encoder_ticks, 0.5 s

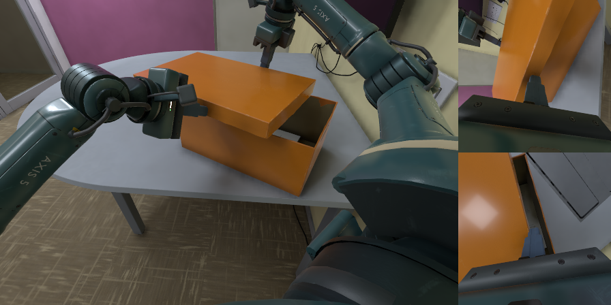R joints 87 68 -57 75 -104 104 -12, 501 -526 223, 26 -5 -96, 23 -97 12, 0. L joints 72 -7 -62 85 -118 57 -76, 439 -268 208, 19 -84 -51, -27 46 -85, 0. Torso joints 241. Camera 94 -54 438, 58 -49 -65, -64 -76 0
3042,2824,1398,2896,864,3228,1911,0,2862,1969,1338,3013,709,2699,1181,0,241

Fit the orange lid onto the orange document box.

3008,2930,1409,2878,906,3201,1776,0,2885,1836,1245,2954,592,2644,1339,1,240
